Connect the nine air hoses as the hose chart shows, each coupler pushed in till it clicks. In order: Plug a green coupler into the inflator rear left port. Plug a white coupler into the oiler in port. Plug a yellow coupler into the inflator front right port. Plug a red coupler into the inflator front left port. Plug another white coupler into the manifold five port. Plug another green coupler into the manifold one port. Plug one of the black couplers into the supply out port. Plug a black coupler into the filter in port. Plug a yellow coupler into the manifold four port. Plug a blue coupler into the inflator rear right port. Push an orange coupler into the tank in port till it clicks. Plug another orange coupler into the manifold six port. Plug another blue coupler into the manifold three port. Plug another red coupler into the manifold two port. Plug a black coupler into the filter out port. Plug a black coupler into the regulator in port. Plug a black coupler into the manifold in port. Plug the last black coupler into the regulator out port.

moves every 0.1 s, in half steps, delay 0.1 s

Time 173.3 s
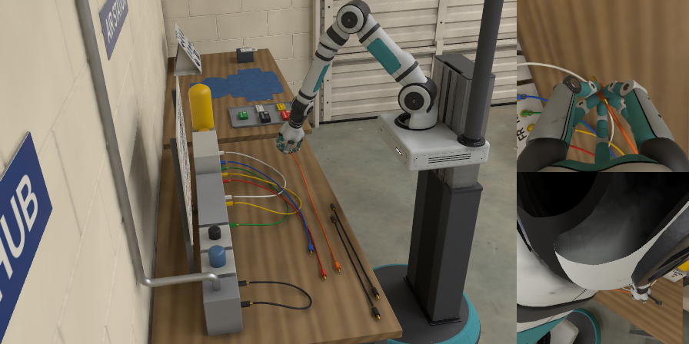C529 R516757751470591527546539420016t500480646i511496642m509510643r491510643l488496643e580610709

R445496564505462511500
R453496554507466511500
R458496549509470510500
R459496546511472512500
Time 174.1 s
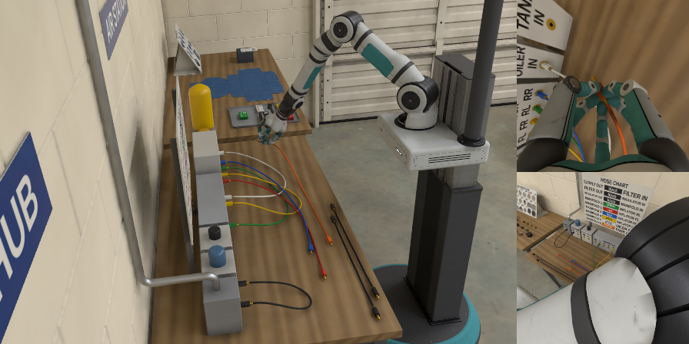C529 R494757777444581517571558460016t500480646i511496642m509510643r491510643l488496643e577623726

R439502563527456520500
R437506556530458522500
R434512544532458521500
R433516532532460521500
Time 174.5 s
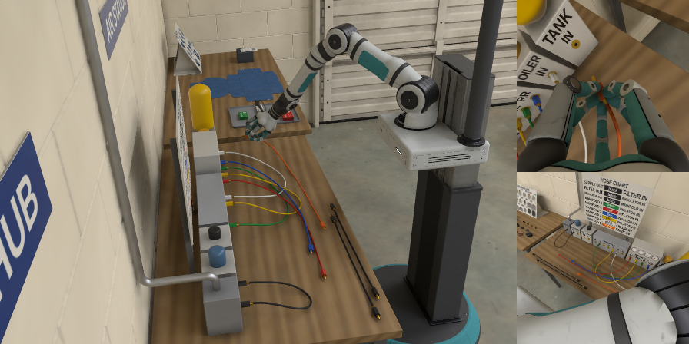C529 R479758790429569512569572497016t500480646i511496642m509510643r491510643l488495643e575637736

R434520517527466518500
R436524507522472515500
R444522498515482511500
R455520494507494505500
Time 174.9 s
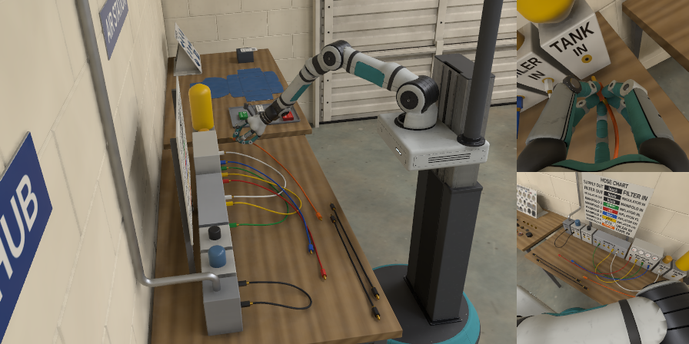C529 R465762794419558505558578526016t500480646i511496642m509510643r491510643l488495643e571654741

R470512493
R482508494
R493502497
hold
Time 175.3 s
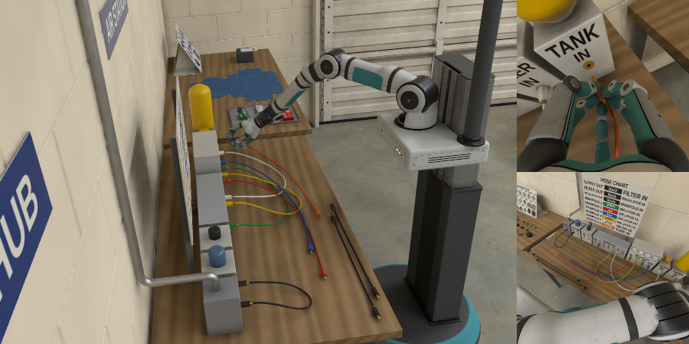C529 R458765793418558505557578528016t500480646i511496642m509510643r491510643l488495643e568661740

hold
R502496498
hold
R502496498
R501494496
R503494493
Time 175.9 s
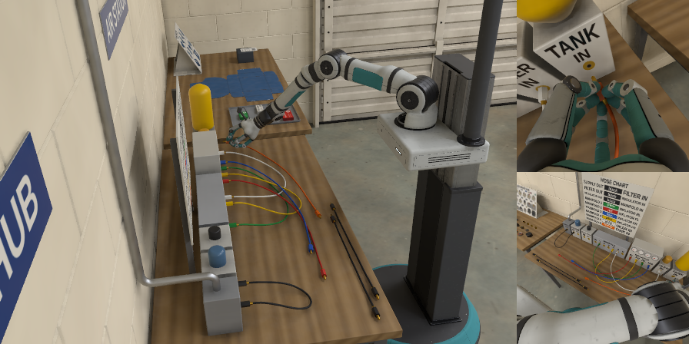C529 R458765793418558505557578528016t500480646i511496642m509510643r491510643l488495643e568662740

hold
hold
hold
R493494497500502492500
R485492495500504484500
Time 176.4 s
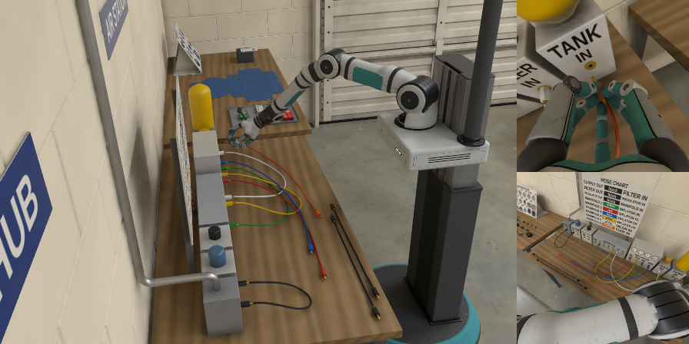C529 R458765792418558505557578528016t500480646i511496642m509510643r491510643l488495643e568661739

R480490494502506481500
R482492494502506481500
R483490496501506479500
R483492496502506481500
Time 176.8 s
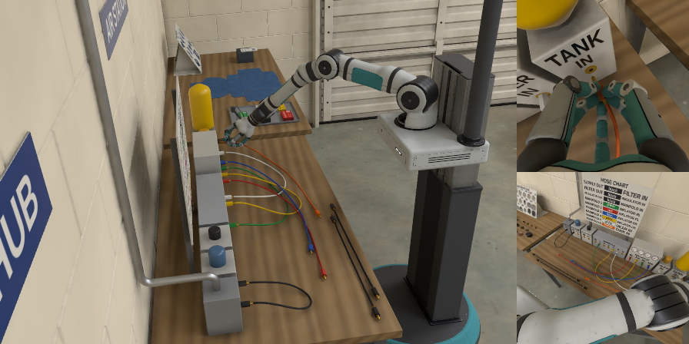C529 R455764792427568508567570526016t500480646i511496642m509510643r491510643l488495643e565661736

R487496495502506489500
R491500496501502496500
R495502497
R499504496
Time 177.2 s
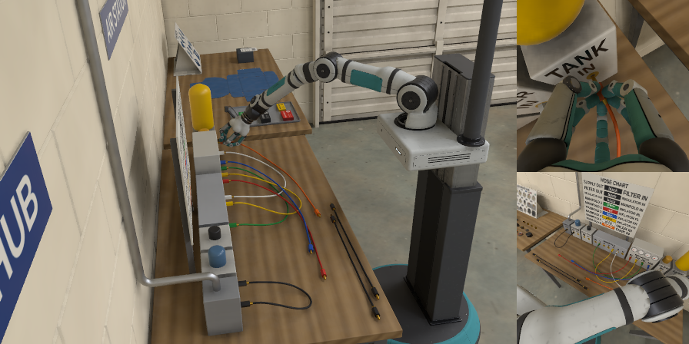C529 R451764791433574511574563524016t500480646i511496642m509510643r491510643l488495643e563663734

R499504496
R499502496
R497502497
R493500495
